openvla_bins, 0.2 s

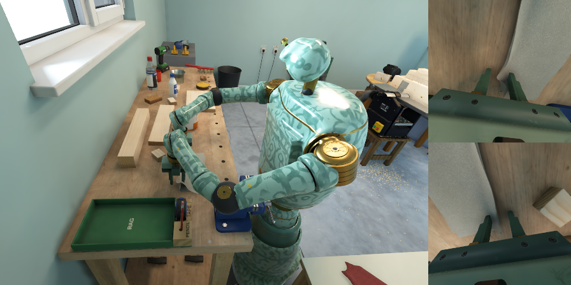R -163 62 1029, -7 80 59, -100 -2 -9, 36. L -155 164 889, -8 80 59, 100 3 9, 36. Base. Camera 684, 7 -80 -59

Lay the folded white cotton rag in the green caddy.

128 129 128 128 128 128 83 127 129 129 128 128 128 84 128 128 128
